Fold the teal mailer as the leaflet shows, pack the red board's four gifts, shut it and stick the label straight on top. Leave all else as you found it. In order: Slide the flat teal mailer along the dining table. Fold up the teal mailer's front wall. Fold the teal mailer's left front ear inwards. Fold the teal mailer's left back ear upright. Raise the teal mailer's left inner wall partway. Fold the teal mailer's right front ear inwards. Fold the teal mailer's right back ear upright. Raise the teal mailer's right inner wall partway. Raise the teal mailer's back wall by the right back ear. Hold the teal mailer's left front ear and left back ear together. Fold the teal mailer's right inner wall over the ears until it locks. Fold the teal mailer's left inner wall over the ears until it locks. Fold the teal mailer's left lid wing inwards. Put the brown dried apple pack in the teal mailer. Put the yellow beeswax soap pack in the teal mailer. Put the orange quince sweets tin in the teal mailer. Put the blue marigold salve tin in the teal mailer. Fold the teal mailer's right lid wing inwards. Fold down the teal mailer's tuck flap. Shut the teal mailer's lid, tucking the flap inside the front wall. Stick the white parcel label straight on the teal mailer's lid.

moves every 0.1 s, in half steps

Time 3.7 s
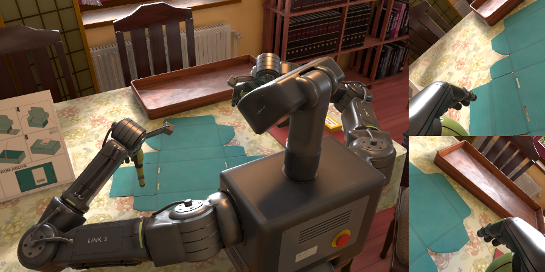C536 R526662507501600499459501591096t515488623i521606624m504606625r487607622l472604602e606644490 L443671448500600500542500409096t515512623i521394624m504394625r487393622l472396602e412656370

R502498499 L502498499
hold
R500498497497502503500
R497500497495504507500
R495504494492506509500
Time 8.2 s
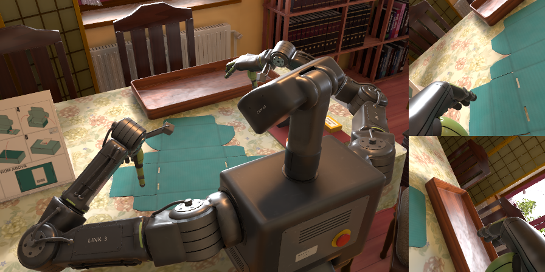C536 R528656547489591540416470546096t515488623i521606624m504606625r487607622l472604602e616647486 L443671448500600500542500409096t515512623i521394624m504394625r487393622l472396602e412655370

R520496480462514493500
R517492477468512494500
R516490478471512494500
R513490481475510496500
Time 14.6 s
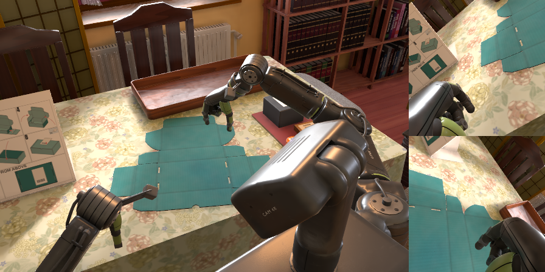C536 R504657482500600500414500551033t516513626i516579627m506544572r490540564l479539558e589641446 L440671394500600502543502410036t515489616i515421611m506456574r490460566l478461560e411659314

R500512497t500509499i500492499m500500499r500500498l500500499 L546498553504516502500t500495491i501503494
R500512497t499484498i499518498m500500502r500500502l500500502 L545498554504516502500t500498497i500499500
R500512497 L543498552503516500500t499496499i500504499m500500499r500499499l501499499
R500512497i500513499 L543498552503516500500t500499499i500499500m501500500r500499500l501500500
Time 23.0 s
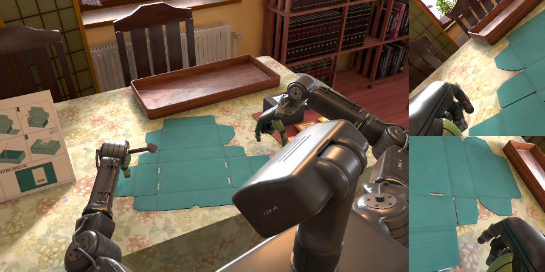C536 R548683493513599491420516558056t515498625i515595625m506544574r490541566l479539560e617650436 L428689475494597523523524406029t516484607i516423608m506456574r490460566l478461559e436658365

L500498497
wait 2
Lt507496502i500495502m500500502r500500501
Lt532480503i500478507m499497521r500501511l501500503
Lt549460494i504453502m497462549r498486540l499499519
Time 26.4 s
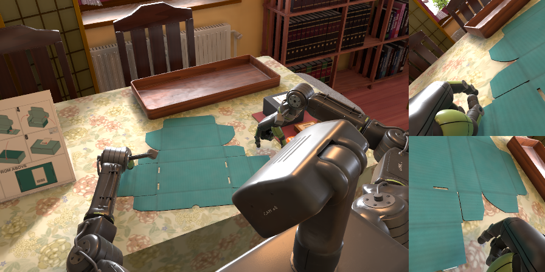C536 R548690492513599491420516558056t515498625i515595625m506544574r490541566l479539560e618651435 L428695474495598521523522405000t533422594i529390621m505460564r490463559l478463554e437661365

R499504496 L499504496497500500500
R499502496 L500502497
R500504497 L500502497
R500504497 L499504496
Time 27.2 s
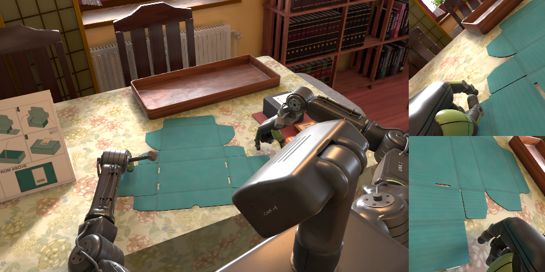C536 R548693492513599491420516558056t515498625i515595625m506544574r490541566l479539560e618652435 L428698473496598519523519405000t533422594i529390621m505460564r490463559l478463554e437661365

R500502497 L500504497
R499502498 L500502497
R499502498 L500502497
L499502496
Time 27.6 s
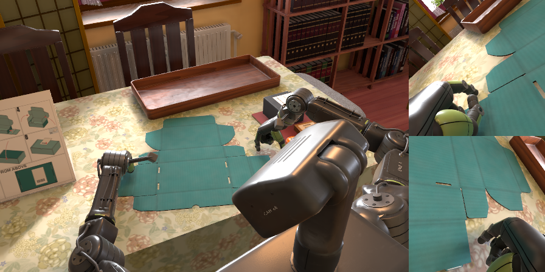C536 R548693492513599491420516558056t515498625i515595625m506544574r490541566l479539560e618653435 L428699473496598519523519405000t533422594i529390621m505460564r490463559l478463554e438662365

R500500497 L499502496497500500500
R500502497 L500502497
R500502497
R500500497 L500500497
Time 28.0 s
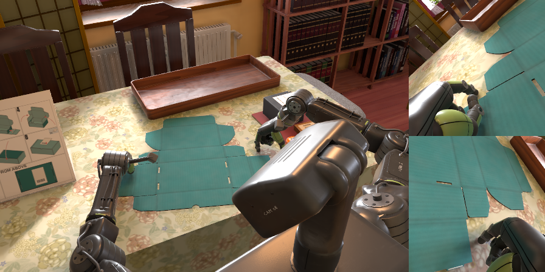C536 R548694492513599491420516558056t515498625i515595625m506544574r490541566l479539560e618653435 L428700473496598518523518404000t533422594i529390621m505460564r490463559l478463554e438662365

R500500497 L499500496
L499500496
R500500497 L500500497
L500502497
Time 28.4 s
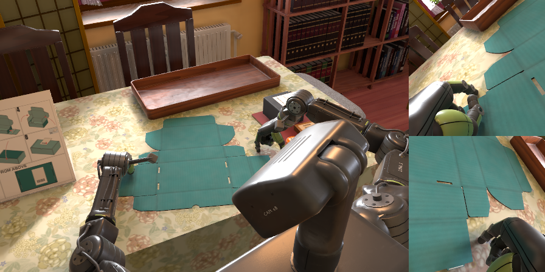C536 R548695492512599491420515558056t515498625i515595625m506544574r490541566l479539560e619653435 L428700473496598518523518404000t533422594i529390621m505460564r490463559l478463554e438662365

R500502497
L499502498
R499504498 L499504498i500501501
hold
R500504497
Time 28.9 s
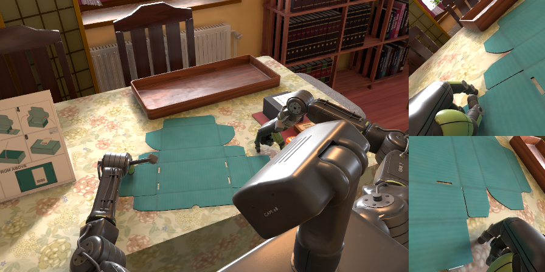C536 R548695492512599491420515559056t515498625i515595626m506544574r490541566l479539560e619653435 L428700473496598518523519405000t533422594i529389621m505460564r490463559l478463554e438662365

L500502497497500500500
hold
hold
R501504489 L499502493
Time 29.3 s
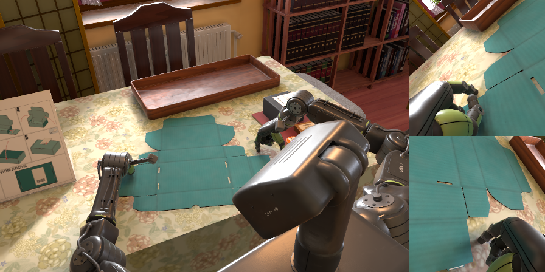C536 R548695492512599491420514559056t515498625i515595625m506544574r490541566l479539560e619653434 L428700473496598518523519405000t533422594i529389621m505460564r490463559l478463554e438662365

R503504476i501500500 L501502483
R500504473 L501502467i499503501
R498504480 L500502452
R495502486i502496501 L498502438e455514446
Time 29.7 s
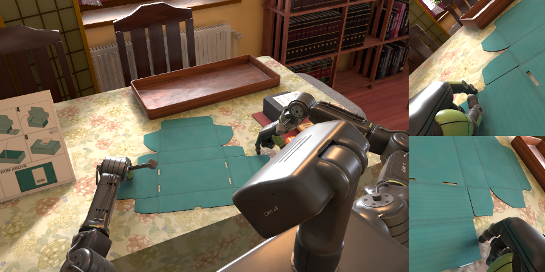C536 R548695488511599492420514559058t515498625i514598625m506544574r490541566l479539560e621653433 L429700466496598518523519405000t533422594i529388621m505460564r490463559l478463554e433665359

R494502484 L501502425i499505502
R491504481i502495501 L503502415
R490504480 L504502411
R487504479 L505502408i500506502
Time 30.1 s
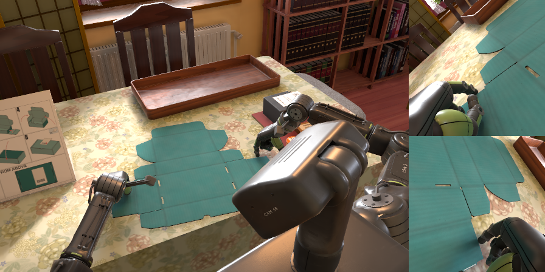C536 R547695485512599492421514559056t515498625i515595625m506544574r490541566l479539560e622653433 L429700448495598518523519405000t533422594i528389621m505460564r490463559l478463554e423669344

R487504479 L506504407
R487504479 L507504414
R488504481 L508504424
R488504484e497496503 L507504438
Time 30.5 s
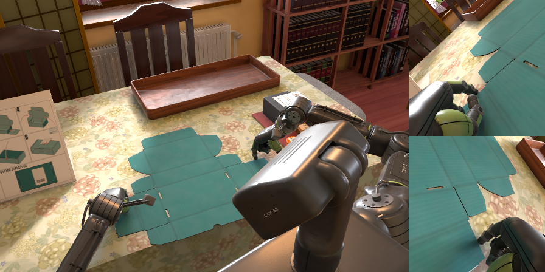C536 R544695482512599492421514559056t515498625i515594625m506544574r490541566l479539560e622653433 L431700431495598519523519405000t533422594i529389621m505460564r490463559l478463554e417671328

R490504485 L505504451
R494504490i502499501 L504504468i499506502
hold
R496496501 L498494501
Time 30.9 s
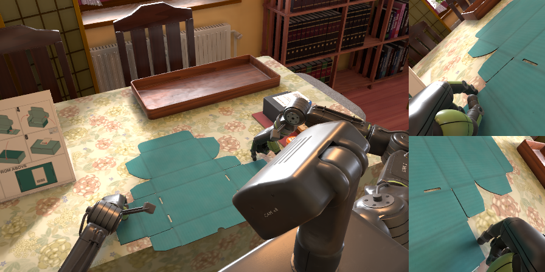C536 R543695481512599492421514559056t515498625i515594626m506544574r490541566l479539560e621652433 L432700426496598518523519405000t533422594i529390621m505460564r490463559l478463554e416671323

R491484511i502500500 L494482511
R492452512 L492452512e493472517
R497416503i499502499 L495418504i500499500e490458519
R500426497 L500428497i501496499e492466512
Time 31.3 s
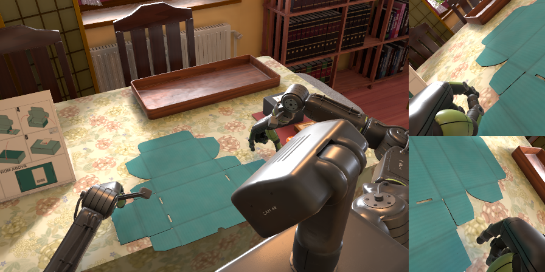C536 R542683483512599491420515558056t515498625i516594626m506544574r490541566l479539560e618650435 L430689429496598517523518404000t533422594i528394623m505460564r490463559l478463554e415666326

R500464497 L502466496
Li500497499
hold
hold
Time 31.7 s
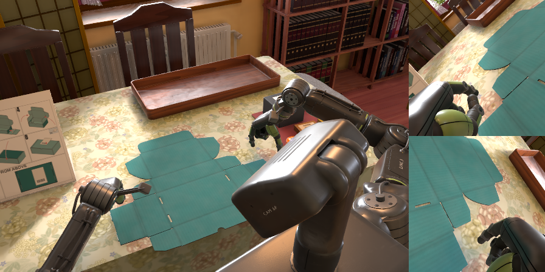C536 R542681483513599491420516558056t515498625i516595625m506544574r490541566l479539560e618649436 L431687428496598517523518404000t533422594i528390622m505460564r490463559l478463554e414664327

hold
Lt500501501
Lt500510511i498500500m500500501
R500498497 Lt496533526i493502502m501499504r500500501l500500501
Lt490568531i491503502m501498507r500499503
Lt486577519i491504502m501499506r500498506l500499504
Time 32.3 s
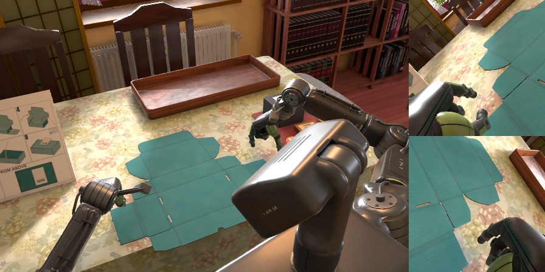C536 R542681483513599491420516558056t515498625i516595625m506544574r490541566l479539560e618649436 L431687428496598517523518404000t531440612i524390623m506459566r490463559l478463555e414664327

Lt486559504i493503501m500499505l501499503
Lt491532495m500498504r500498504l501499503
Lr500499502l501499502
hold
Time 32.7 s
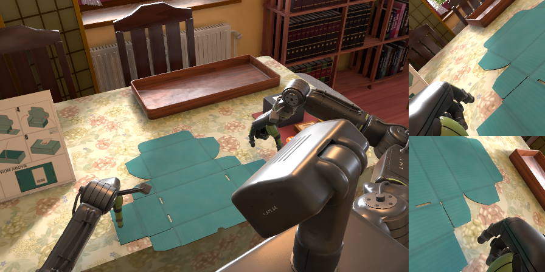C536 R542681483513599491420516558056t515498625i516595625m506544574r490541566l479539560e618649436 L431687428496598517523518404069t516510623i516395624m506457574r490460565l479462559e414664327

hold
hold
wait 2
R459502480497492505500 L532496491504500502500t499492501i499505501
R416506462491484511500 L565494483507500502500t500484500i500512501
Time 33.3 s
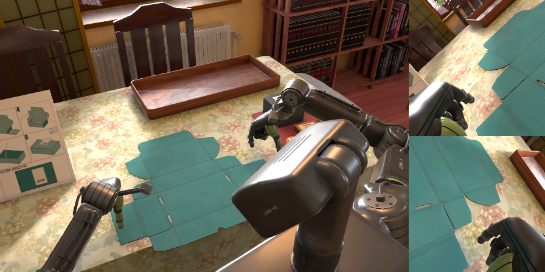C536 R541681483512599491420515558056t515498625i516595625m506544574r490541566l479539560e616649436 L431687428496598517523518404071t516512623i515396624m506456574r490460566l479461560e414664327

R398508454489480512500 L578494480507500502500t500483497i500512501
R399506455491480514500 L576494481507500505500t500485491i500508500
R399508455491480514500 L576494481507500505500t500486484i500509490
R402508455489480515500 L578494480507502502500t500492489i500510486
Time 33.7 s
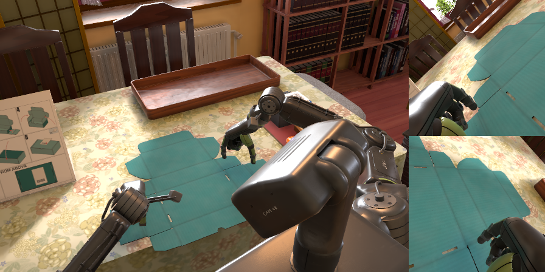C536 R517684472504598483410511542056t515498625i516595625m506544574r490541566l479539560e603654441 L450686424493597523523525406040t516489615i515412625m506456574r490460566l479461560e416668330

R402508455489480515500 L578494480507502502500t500495492i501511483
R405512458489482512500e433516511 L575496479507500502500t500497498i500502501
R417532463492486509500 L575496479505500503500t501488496i501508503m500500498r500500498l500499498
R438552472494490508500 L576494481507502505500t500500501i500500499m501500500r500500501l499500500
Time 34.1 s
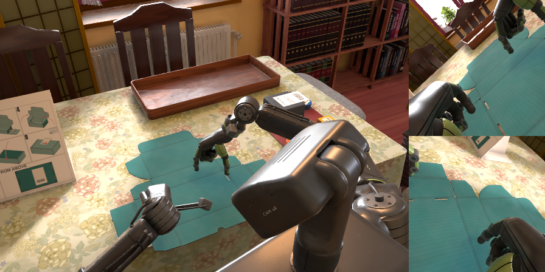C536 R496688463498597476405505529056t515498625i516595625m506544574r490541566l479539560e589659444 L467685420491595529521530407028t516482608i515421617m506456574r490460565l479461559e421672337

R467560484497494505500 L579494481508502503500t500494500i501510492m500500498r500500499l500500499e527508546
R489552494 L578496480507500502500t500506500i500496494m500500501r500500501l500500501e534510550
R500528497 L576494481505500503500t500500498i499498501
Ri499502500 L575498482505502503500t500504499i500495498
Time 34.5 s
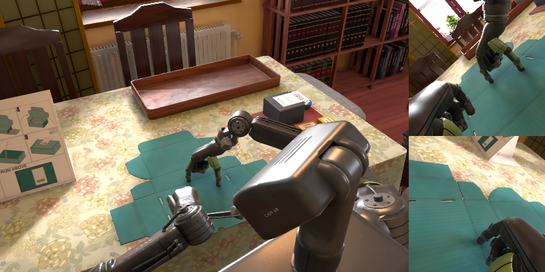C536 R491696461494597475404501527056t515498625i516594625m506544574r490541566l479539560e587664443 L484684416489593534520536409026t516481607i516424610m506456574r490460565l479461559e428675348

R503524497 L566512484505502503500
Ri499502500 L555532487504500502500
L533552492i500500499
R503524497i499503500 L511564498t500501500e505528482
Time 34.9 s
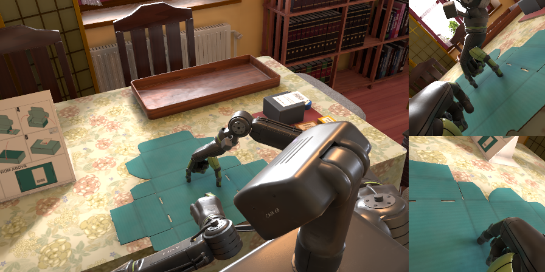C536 R491696461494597475404501527056t515498625i516594626m506544574r490541566l479539560e586664443 L495689414488592537519539410028t516483607i516422608m506456574r490460566l479461559e437680353

L500562500e496522474
L497550500e496518477
Ri499504499 L497528500
hold
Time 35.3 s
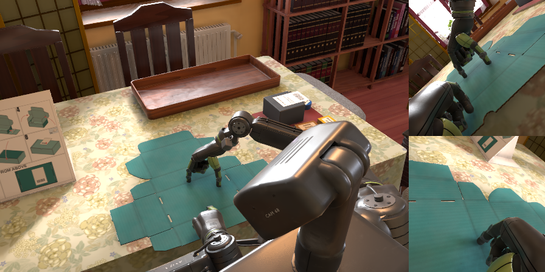C536 R491696461493597475404500527056t515498625i515593626m506544574r490541566l479539560e587664443 L496701413487592537519539410029t516484607i516423607m506456574r490460566l479461559e436684349

Ri498505499
hold
Rt499501499
Ri499506498 L497500503
R502526499 L490500516
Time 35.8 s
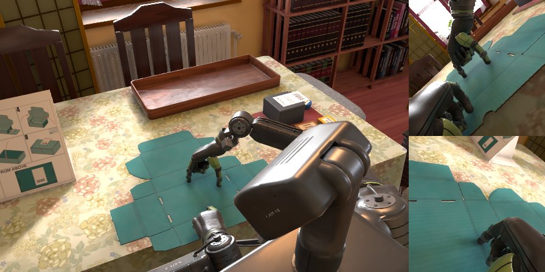C536 R491696461493597475404500527056t515498624i515594626m506544574r490541566l479539560e587664443 L496701414488592537519539410029t516484607i516423607m506456574r490460566l479461559e436684349

R500530500t500501500 L478502538
R499532498 L477496541
R499532498 L487484525500502500500
Rt500502501i499507499 L494472511
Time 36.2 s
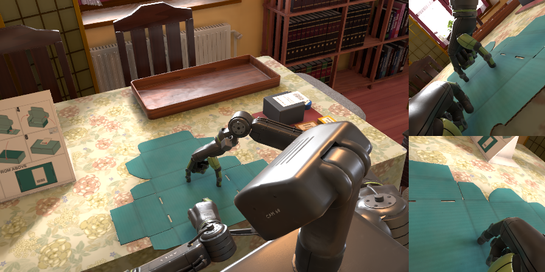C536 R491696461493597475404500527057t515497624i515593625m506544574r490541566l479539560e586664443 L493699420488592537518539410030t516484607i516423607m506456574r490460566l479461559e435682349

Rt500503501 L494464508499502498500e495476515
Ri498508499 L491458514496502498500
Rt500504501 L489456521495500497500t499498499
L487458527495500497500
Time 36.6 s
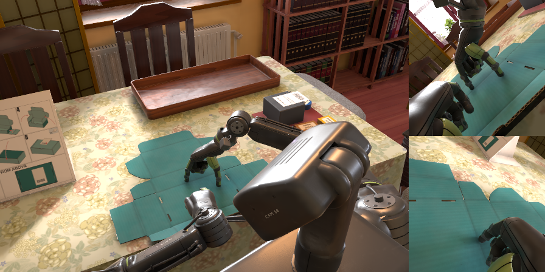C536 R491696461495597475404502527060t515496624i514598625m506544574r490541566l479539560e585663443 L492691423489593535518536408031t517485608i516423607m506456574r490460566l479461559e434677353

Rt499505501i499502499 L485464534496500498500t498497498
L482472540495500497500
Rt500506501i500501500 L479478543493500495500t499497498
Ri499500500 L477484544492500497500
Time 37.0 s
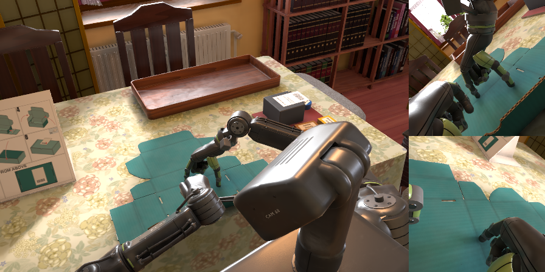C536 R491696461494597475404501527060t515497624i514599625m506544574r490541566l479539560e586664443 L489686429491595531518533407029t516484607i516423607m506456574r490460566l479461559e434673356

Ri500499500 L477492547492498497500e502478514
Ri500498500 L476500548489492494500e509480519
Rt500507501 L473508548488480492500
Ri500497501 L472518541485472492500
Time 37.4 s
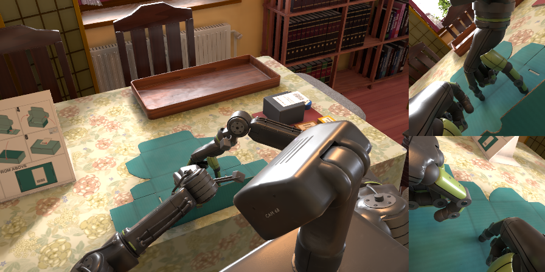C536 R491696461494597475404501527060t515497624i515599624m506544574r490541566l479539560e586663443 L484686439493597522529523407029t516483607i516423607m506456574r490460566l479461559e436669360

Ri499496501 L477526531482472492500t499498499
Rt499508501 L480530523483476493500
Ri500495501 L482528516489476496500t499499499
Ri500494501 L485524510492480499500
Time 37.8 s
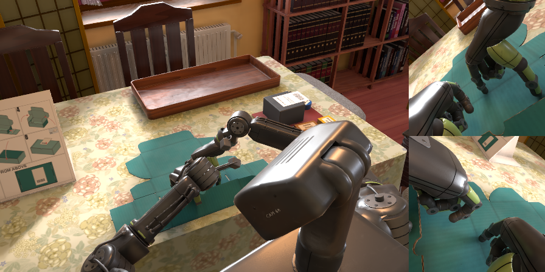C536 R491696461494597475404501527059t515497624i515599625m506544574r490541566l479539560e586663443 L481690442494599511546512412028t516482606i516423607m506456574r490460566l479461559e442669365

Rt499509500
Ri500492502 Lt499500500
Rt499509501i500491502
Lt500501500
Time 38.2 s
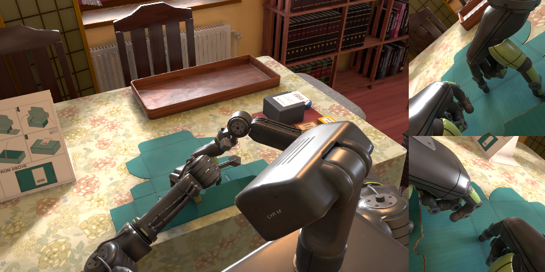C536 R491696461494597475404501527059t515497624i515599625m506544574r490541566l479539560e586663443 L481690443494599509547511413028t515483606i516423607m506456574r490460566l479461559e443669366

Ri500490501 L496504493
Rt499510501i500489501 L506480468e485480498
L516456449e472446501
Ri500489502 L522442438e470422505
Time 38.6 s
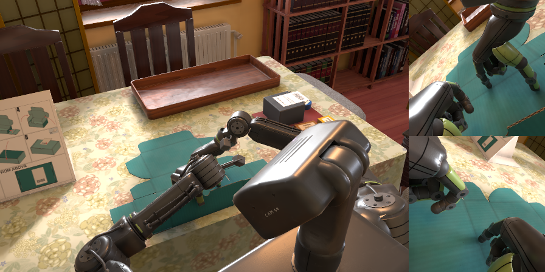C536 R490696461494597475404501527060t516495624i515598625m506544574r490541566l479539560e586663443 L484683435494599510548511413029t515483607i516423607m506456574r490460566l479461559e440664366

Rt499513501i500489502 L511456443499508498500e462434490
Ri500488502 L487480455497522500500
Rt498513502 L467496465497532500500t501501500
Rt498514502i500487502 L462500469499534498500
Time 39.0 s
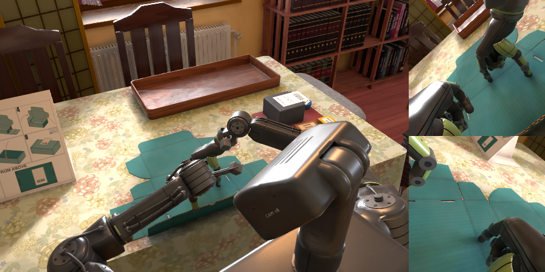C536 R490696461494597475404501527059t516497624i515597625m506544574r490541566l479539560e586664443 L481679426496599510532511406029t516483607i516423607m506456574r490460566l479461559e430656360

Ri500487502 L462500469499534498500
Ri500487502 L465498469499534498500
Rt498513501 L465500469499534498500e460512434
Ri500486502 L465500469499534498500e465512433
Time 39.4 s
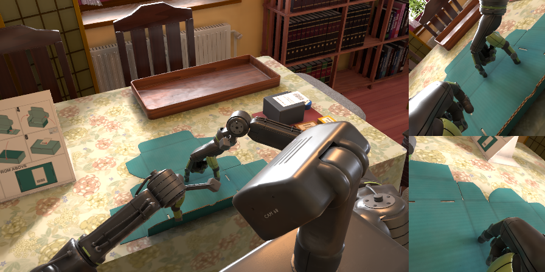C536 R490696461494597475404501527056t515499625i515597625m506544574r490541566l479539560e585664443 L474679419499599510507510401029t516484607i516423607m506456574r490460566l479461559e420658346

Ri500486501 L464500468497534500500
L464500468497536500500
L465500467499536498500
L465498467499534498500
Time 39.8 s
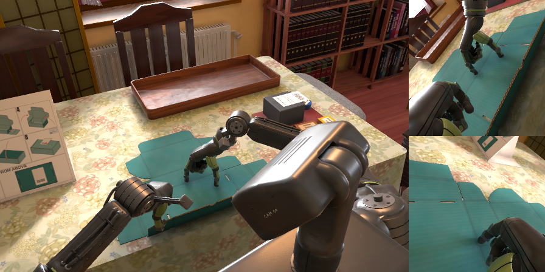C536 R490696461494597475404501527054t515500625i515596625m506544574r490541566l479539560e585663443 L466679411502600509481509402029t516484607i516423607m506456574r490460566l479461559e414658331

Rt499509500 L475498474500526500500
L488498489500512500500
Ri501487501
Rt499508500
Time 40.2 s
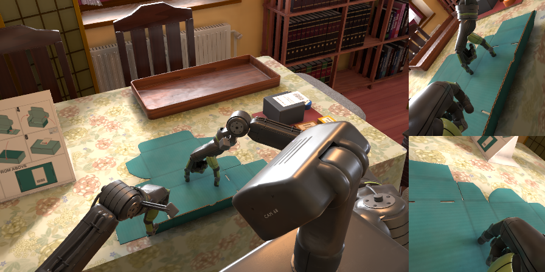C536 R490696461494597475404501527053t515501624i515594625m506544574r490541566l479539560e586663443 L464678408502600509472509404029t516484607i516423607m506456574r490460566l479461559e412658325

hold
Rt499507501
Rt499507501i501489502
Rt499506501i501490502 L500502506
hold
Ri501491501
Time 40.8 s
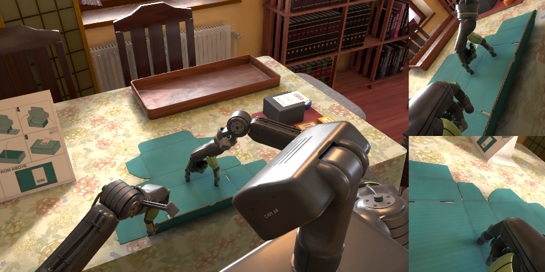C536 R490696461493597476404500527053t515501624i515593626m506544574r490541566l479539560e586664443 L464679409502600509472509404029t516484607i516423607m506456574r490460566l479461559e412658325

Rt498505501
hold
Rt498504501i500492501 L500504503
L505528503
Rt498503500i500493500 L511556506
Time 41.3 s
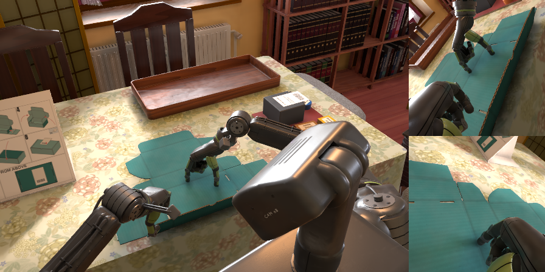C536 R490696461494597475404501527053t515501625i515593626m506544574r490541566l479539560e586663443 L464683409502600509473509404029t516484607i516423607m506456574r490460566l479461559e412659325

Ri501494500 L505568514
L493562525500502500500
Rt498502500i501494501 L480526541500504500500
Ri501495501 L474490555500508500500
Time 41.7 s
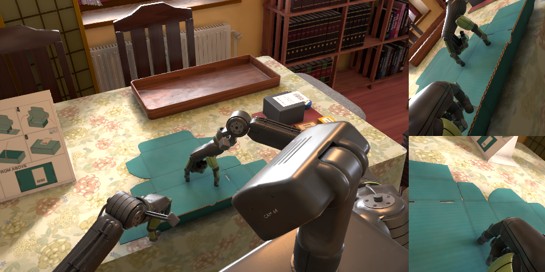C536 R490696461494597476404501527053t515500625i515593625m506544574r490541566l479539560e585663443 L462692416502600508470509405029t516484607i516423607m506456574r490460566l479461559e414665326

Rt499501500 L484476557502514499500
Ri501496501 L499480554502520499500
L514484549500524500500t499499500
Rt498500500 L523488544500524500500
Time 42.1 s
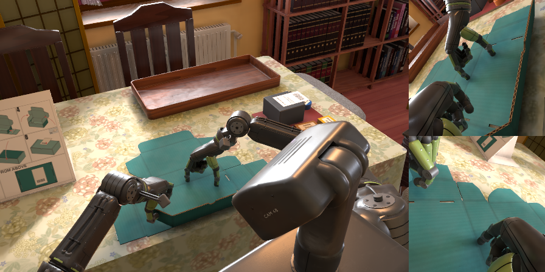C536 R490696462494597476404501527053t515500625i515593626m506544574r490541566l479539560e586663443 L463688427504600508456509411029t516484607i516423607m506456574r490460566l479461559e417663336

Ri501497501 L533492538500524500500
Rt498499500 L541494528500526500500
L546498519499528498500e519494537
Ri501498500 L545504509496528495500
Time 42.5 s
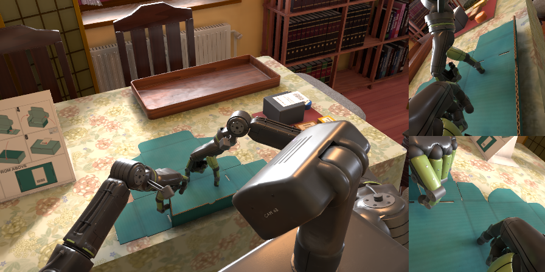C536 R490696462494597475404501527053t515500625i515593626m506544574r490541566l479539560e586663443 L472688432506600506439509421029t516484607i516423607m506456574r490460566l479461559e422662346

Rt498498500i500499500 L544510501495528491500
R508534493 L540518497493528492500t500500499
L533526495492524491500
Rt497497499i500500501 L527528495489520491500
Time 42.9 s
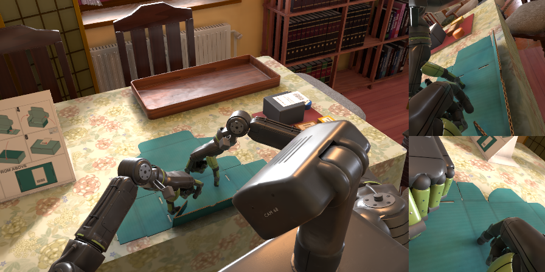C536 R490696462494597475404501527053t515500625i515593626m506544574r490541566l479539560e586663443 L480692431513599498425509434029t515483607i516423607m506456574r490460566l479461559e426664351

L523524493491516492500
Rt497496499i500501500 L519516491493512495500t501500500
L510510494496506495500
Rt497495499
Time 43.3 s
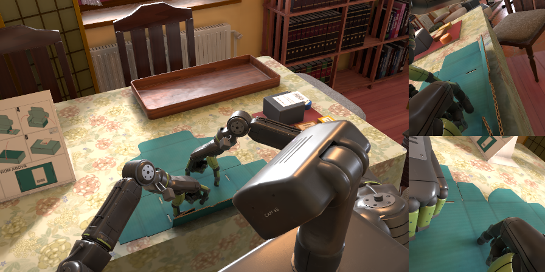C536 R490696461494597475404501527053t515500624i515593626m506544574r490541566l479539560e586663443 L483695430517598493421509439028t516483607i516423607m506456574r490460566l479461559e429667353

Ri500502499 L499502498t501501500
Rt497494499 L500500500
Ri500503499 L500500500
Lt500501500
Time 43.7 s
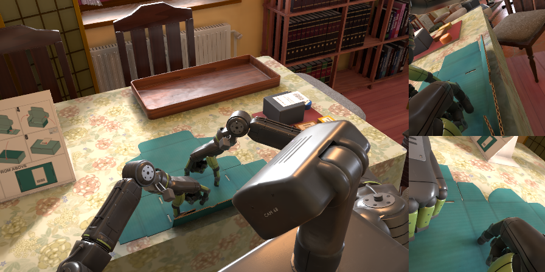C536 R490696461494597475404501527053t515500624i515593625m506544574r490541566l479539560e586663443 L483695429517598493421509439029t516483607i516423607m506456574r490460566l479461559e429667353

Rt497494499
Rt497493499i500503500
Ri500504500 L493482501504494505500
L484452503513486512500
L466440506518478514500
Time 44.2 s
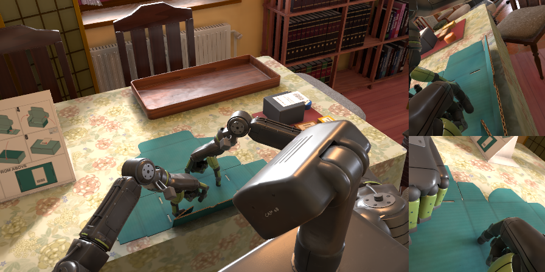C536 R490696461493597475404500527059t514495624i515595625m506544574r490541566l479539560e586664443 L482691430513599498424508436029t516484607i516423607m506456574r490460566l479461559e427664352

Rt499499500 L443452508513474512500
Ri500503500 L428468497508474509500
Rt499500500 L426474482504478505500
Rt500501500 L425488494502484499500e475488463
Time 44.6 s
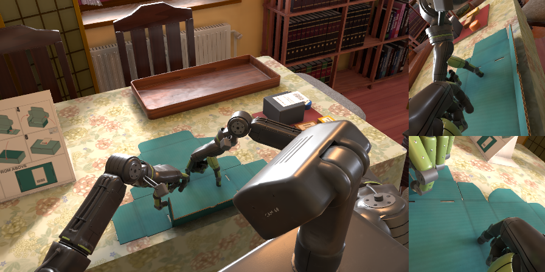C536 R490696461493597476404500527059t514495624i515595626m506544574r490541566l479539560e586664443 L470683430505600507435509425029t516484607i516423607m506456574r490460566l479461559e420660344

Ri500504499 L424508532
Rt501502500 L421520561502496499500
L422524571502498499500
Rt501503501 L424524574502498499500
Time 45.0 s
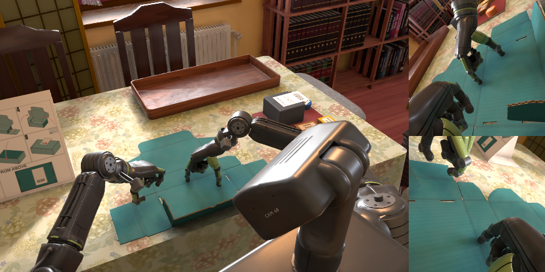C536 R491696461493597476404500527059t514495624i515595625m506544574r490541566l479539560e586664443 L453684437506599508440510421029t516484607i516423607m506456574r490460566l479461559e421659347

L431522579502498499500
Rt501504501 L440532574503498500500
Rt502505501 L455552561503498500500
L472558541
